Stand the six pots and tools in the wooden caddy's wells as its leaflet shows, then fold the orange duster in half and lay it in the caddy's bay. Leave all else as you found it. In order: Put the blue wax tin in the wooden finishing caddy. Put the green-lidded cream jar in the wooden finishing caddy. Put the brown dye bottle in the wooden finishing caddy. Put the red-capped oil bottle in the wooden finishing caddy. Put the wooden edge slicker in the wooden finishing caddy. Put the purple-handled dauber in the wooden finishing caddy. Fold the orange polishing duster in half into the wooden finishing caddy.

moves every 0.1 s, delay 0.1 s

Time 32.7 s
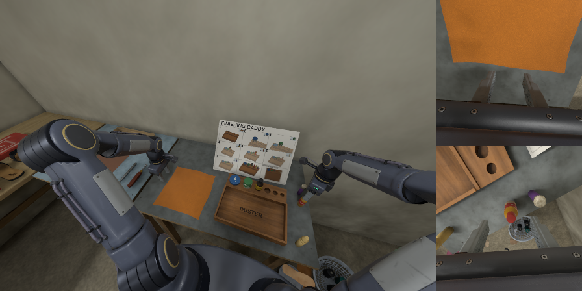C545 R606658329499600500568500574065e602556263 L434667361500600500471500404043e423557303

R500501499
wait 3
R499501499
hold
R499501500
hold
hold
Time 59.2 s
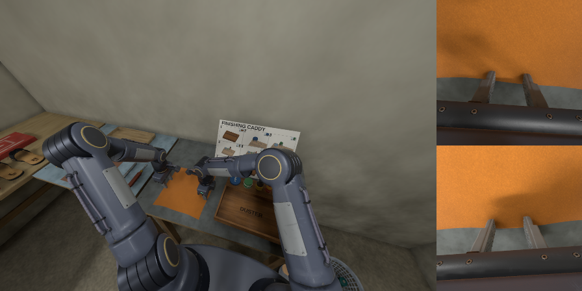C545 R490684343500600500530500595044e543580307 L435684360500600500469500405043e421565312

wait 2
R500502499500500500490 L501502499500500500490
R500502499500500500490 L501502499500500500490
R500501499500500500490 L501502499500500500490
hold
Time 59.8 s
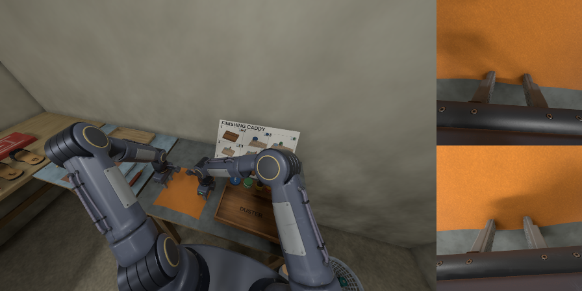C545 R490684343500600500531500595044e542581307 L435684361500600500469500405043e421566313

R501502499500500500490 L500502499500500500490
R501502499500500500490 L500502499500500500490
R501502499500500500490 L500502499500500500490
R501502499500500500490 L501502498500500500490
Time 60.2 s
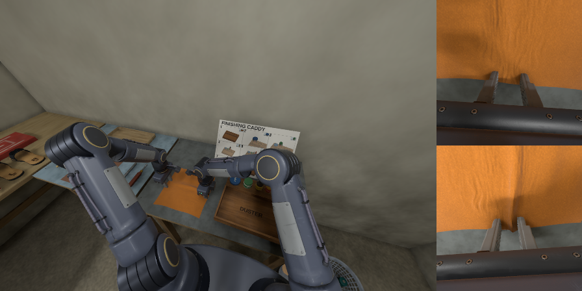C545 R489684343500600500530500595025e542581307 L435684361500600500469500405029e421566313

R501502499500500500490 L501502498500499500490
L501502498500499500490
L500502499500500500492
R501502498500500500492 L500502499500500500492
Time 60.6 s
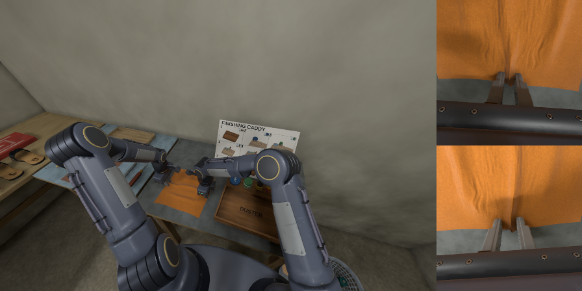C545 R489684343500600500530500595016e542581307 L435684361500600500470500405015e421566313

R501502498500500500492
L500502499500500500495
R501502498500500500495
hold
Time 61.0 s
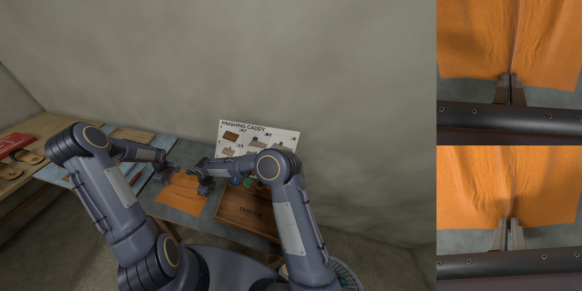C545 R489684343500600500531500595006e542580307 L435684361500600500469500405002e421566313

R501500498 L500501499
R501492498 L501492499
R501480498 L501481499
R501465498 L500465499
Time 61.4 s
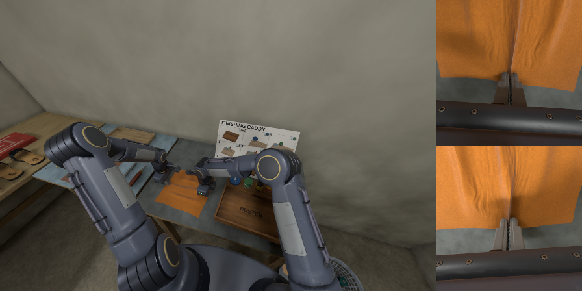C545 R490683343500600500531500595002e542580306 L435684360500600500469500405002e421565312

R501455498 L500455499
R501450499 L500449499
R501448499 L501447499
R501448499e509483488 L501447499
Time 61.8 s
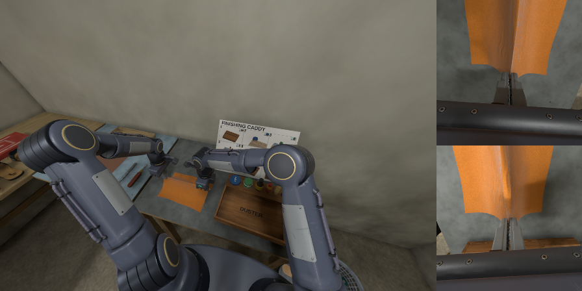C545 R490666343499600500531500595002e546571301 L435666361500600500469500405002e423557302

R500449499 L501449499
R501457500 L500457499
R500467499 L500467499
R500483499 L501483499
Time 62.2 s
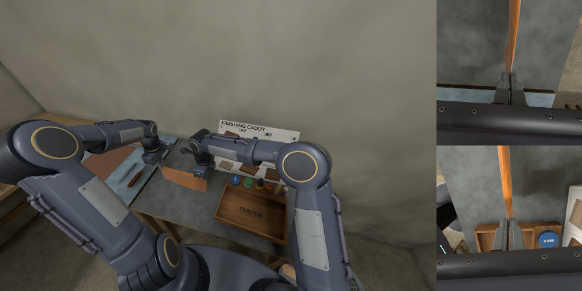C545 R490645343499600500531500595002e549564296 L435645361500600500469500405002e426550292

R501493499 L501494499
hold
hold
hold
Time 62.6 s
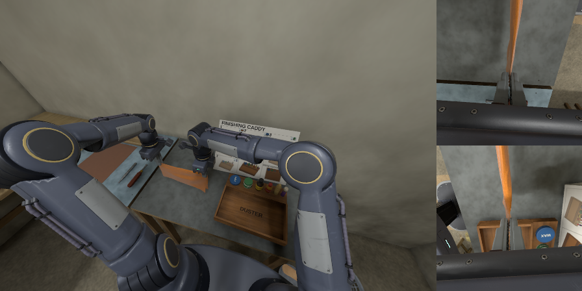C545 R490640343500600500531500595002e549563295 L435641361500600500469500405002e427549290

hold
hold
R502502498
hold
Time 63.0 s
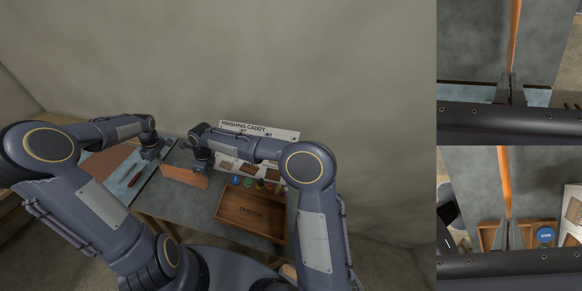C545 R490641343500600500531500595002e549563295 L435641361500600500469500405002e427549290

hold
hold
L500500499
hold
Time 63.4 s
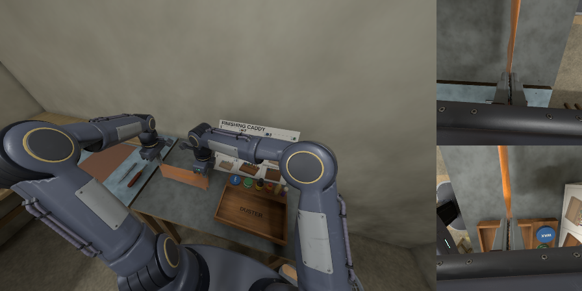C545 R490641343500600500531500595002e549563295 L435641361500600500469500405002e427549290

hold
hold
hold
hold
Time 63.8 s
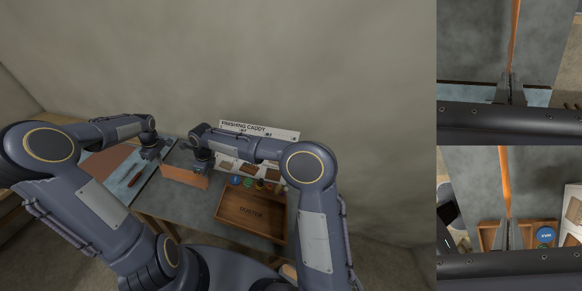C545 R490641343500600500531500595002e549563295 L435641361500600500469500405002e427549290

hold
hold
hold
R515500497 L514500497
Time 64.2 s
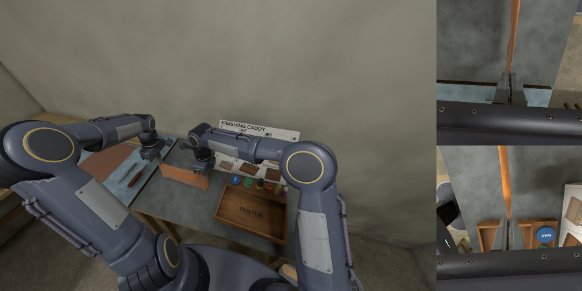C545 R490641343500600500531500595002e549563295 L435641361500600500469500405002e427549290

R530500494 L529500495
R546500491500501500500 L546500492
R553501489 L553500491500501500500
R557501489 L557500490
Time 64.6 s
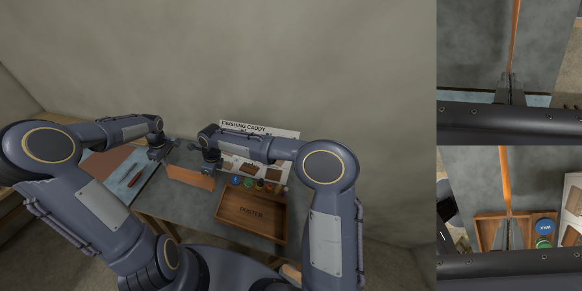C545 R500641341499600500531500595002e558559292 L445641359500600500469500405002e429548290

R558500489 L558501490500501500500
R559500489500501499500 L559501490
R557501489 L557500491500501500500
R558501489499501499500 L558500490
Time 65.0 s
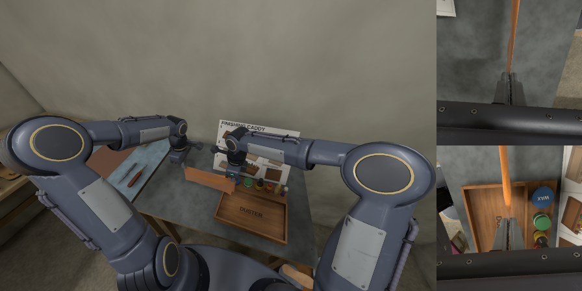C545 R523641337499600500532500595002e573554283 L468641355500600500468500405002e432549294

R557500489 L558501490
R558500489 L558501491500501500500
R558501489500501499500 L558500491
R557501489 L558500491e525509526
